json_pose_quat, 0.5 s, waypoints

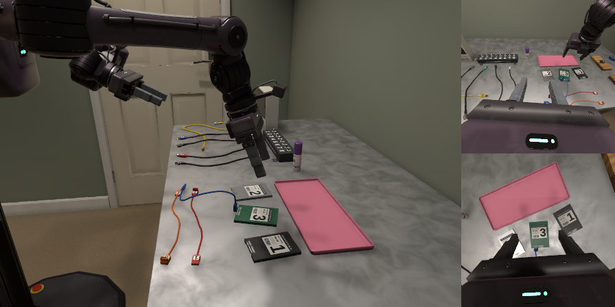R 641 -376 144, 30 -17 -94, -49 -87 0, 84. L 453 -105 249, 84 -32 -44, -36 -93 0, 45. Camera 378 -972 432, 28 88 -38, 95 -31 -1
{"right": {"position": [0.641, -0.376, 0.144], "rotation": [0.045, 0.953, -0.247, 0.168], "gripper": 0.084}, "left": {"position": [0.453, -0.105, 0.249], "rotation": [0.096, 0.836, -0.154, 0.518], "gripper": 0.045}}

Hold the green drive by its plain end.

{"done": true}
